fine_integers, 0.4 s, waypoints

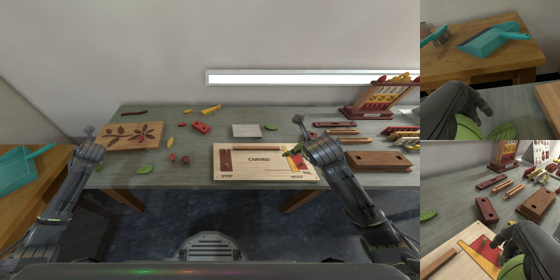R 438 -340 872, 38 16 -91, 39 -92 0, 47, tips 15 4 125, 15 89 126, 6 44 74, -10 40 66, -22 39 60. L 427 524 785, 38 15 -91, 31 -95 -3, 23, tips 15 -20 124, 15 -73 125, 7 -43 74, -10 -41 66, -21 -39 60. Base. Head 0 49. Camera 99 0 1329, 66 0 -75, 0 -100 0
43793,-33967,87173,-29352,-5885,-6265,4700,1538,425,12489,1490,8898,12564,621,4352,7450,-971,4020,6616,-2157,3925,5955,42709,52405,78479,-29461,-4520,-6180,2285,1484,-2048,12444,1501,-7333,12528,667,-4333,7427,-1000,-4057,6573,-2146,-3879,5974,0,0,0,0,8507

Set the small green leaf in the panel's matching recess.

43811,-33971,87155,-29347,-5883,-6249,4677,1534,436,12491,1521,8945,12563,622,4352,7401,-976,4056,6602,-2128,3853,5952,43576,52711,75939,-29498,-4438,-6164,2286,1475,-2061,12444,1418,-7327,12534,666,-4335,7439,-1005,-4057,6551,-2071,-3890,5910,-2,4,0,1,8493
